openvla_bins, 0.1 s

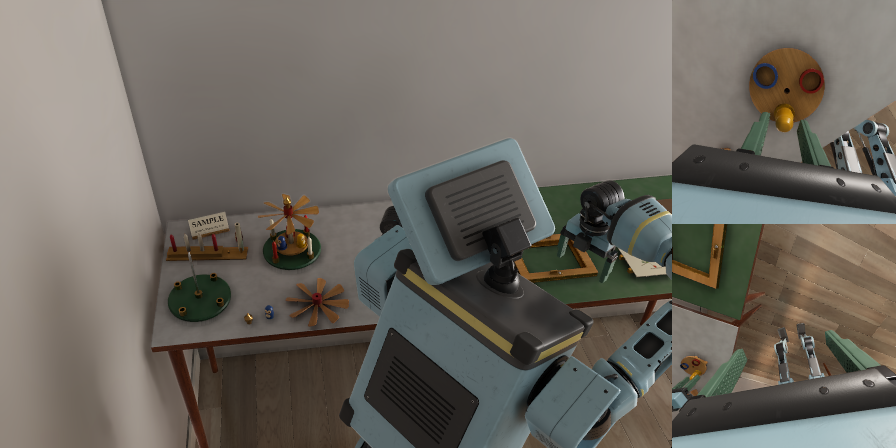R 611 100 1615, 3 76 65, 65 48 -59, 110. L 167 155 1958, 2 77 63, 64 48 -61, 40. Base. Camera 1462, -3 -76 -65

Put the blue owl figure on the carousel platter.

128 128 128 128 128 128 255 126 124 124 128 128 128 110 128 128 128
